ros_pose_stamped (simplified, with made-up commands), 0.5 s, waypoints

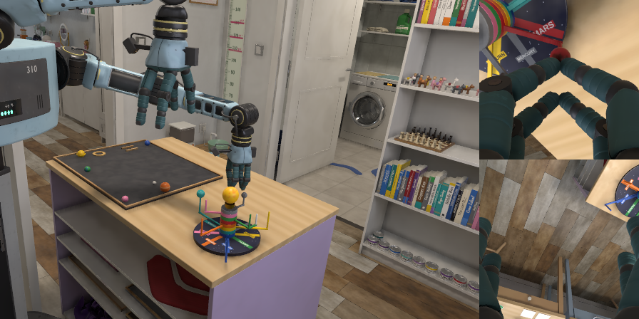R 565 -93 1217, 0 0 -100, 0 100 0, 112, tips 19 -66 131, 19 66 131, -19 66 131, -19 -66 131. L 599 315 908, -1 0 -100, -56 83 0, 0, tips 18 8 131, 19 -7 131, -19 -7 132, -19 7 132. Base. Camera 889 -736 1400, -25 90 -35, 95 30 9
right_pose: {position: {x: 0.5648, y: -0.0925, z: 1.2170}, orientation: {x: 0.000, y: -1.000, z: 0.001, w: 0.002}}
right_gripper: {position: 0.1117}
right_thumb: {thumb_x: 0.0186, thumb_y: -0.0658, thumb_z: 0.1312}
right_index: {index_x: 0.0186, index_y: 0.0657, index_z: 0.1312}
right_middle: {middle_x: -0.0186, middle_y: 0.0657, middle_z: 0.1312}
right_ring: {ring_x: -0.0186, ring_y: -0.0657, ring_z: 0.1312}
left_pose: {position: {x: 0.5993, y: 0.3146, z: 0.9084}, orientation: {x: 0.292, y: -0.956, z: 0.000, w: 0.004}}
left_gripper: {position: 0.0000}
left_thumb: {thumb_x: 0.0185, thumb_y: 0.0080, thumb_z: 0.1309}
left_index: {index_x: 0.0186, index_y: -0.0067, index_z: 0.1308}
left_middle: {middle_x: -0.0186, middle_y: -0.0066, middle_z: 0.1321}
left_ring: {ring_x: -0.0186, ring_y: 0.0067, ring_z: 0.1320}
base: {forward: 0.0000, left: 0.0000, turn_left: 0.000}

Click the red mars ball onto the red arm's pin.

right_pose: {position: {x: 0.5630, y: -0.0929, z: 1.2182}, orientation: {x: 0.000, y: -1.000, z: 0.001, w: 0.000}}
left_pose: {position: {x: 0.5982, y: 0.3146, z: 0.9104}, orientation: {x: 0.292, y: -0.956, z: 0.000, w: 0.001}}
left_gripper: {position: 0.0216}
left_thumb: {thumb_x: 0.0185, thumb_y: 0.0190, thumb_z: 0.1309}
left_index: {index_x: 0.0186, index_y: -0.0187, index_z: 0.1308}
left_middle: {middle_x: -0.0186, middle_y: -0.0196, middle_z: 0.1311}
left_ring: {ring_x: -0.0186, ring_y: 0.0197, ring_z: 0.1310}
base: {forward: 0.0006, left: -0.0003, turn_left: 0.000}
